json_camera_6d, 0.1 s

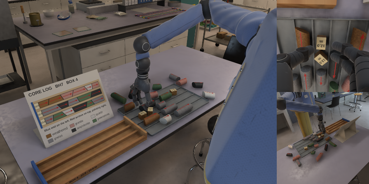R 23 73 1369, 0 86 52, -61 -41 67, 40, tips 0 -32 177, 15 31 178, -15 31 178. Base. Camera 857, 0 -86 -51
{"arm": {"position": [0.023, 0.073, 1.369], "rotation": [-0.789, 0.316, -0.527, -0.615, -0.410, 0.674], "gripper": 0.040, "thumb": [0.000, -0.032, 0.177], "index": [0.015, 0.031, 0.178], "middle": [-0.015, 0.031, 0.178]}, "base": [0.000, 0.000, 0.000]}

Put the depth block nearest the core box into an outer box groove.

{"arm": {"position": [0.026, 0.088, 1.374], "rotation": [-0.793, 0.313, -0.523, -0.610, -0.409, 0.679], "gripper": 0.041, "thumb": [0.000, -0.033, 0.176], "index": [0.015, 0.031, 0.178], "middle": [-0.015, 0.031, 0.178]}, "base": [0.000, 0.000, 0.000]}
